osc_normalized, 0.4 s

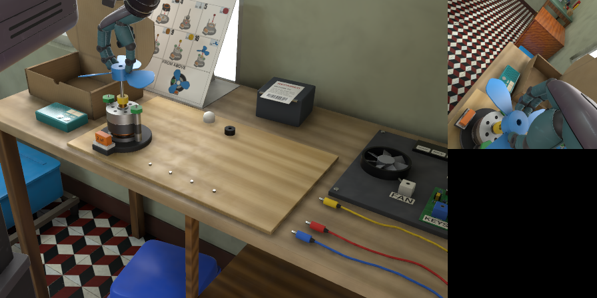R 472 -4 194, 0 -3 -100, 38 92 -3, 31, tips 16 21 124, 24 67 125, 6 67 126, -10 43 56, -22 42 51. Base. Camera -455 -411 583, 84 16 -51, 20 -98 3

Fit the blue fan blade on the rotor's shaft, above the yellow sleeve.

[-0.002, 0.002, -0.073, 0.000, 0.000, 0.000, 0.66, 0.000, 0.000, 0.000, 0.000, 0.004, 0.007, 0.000, 0.000, 0.000, 0.000, 0.000, 0.000, 0.000, 0.000, 0.000, 0.000, 0.000, 0.000]
